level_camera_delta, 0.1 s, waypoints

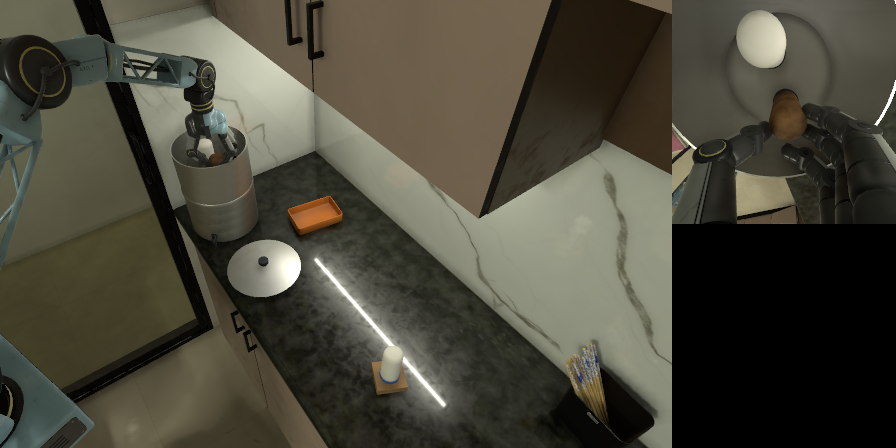R -354 839 1082, 2 100 0, 96 -2 27, 37, tips 0 -27 176, 30 31 179, 0 33 179, -30 7 172. Camera 1141, 1 72 70, 100 -1 0

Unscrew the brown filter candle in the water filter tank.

R506499498500454502486t500529488i500477493m500476493r500504501
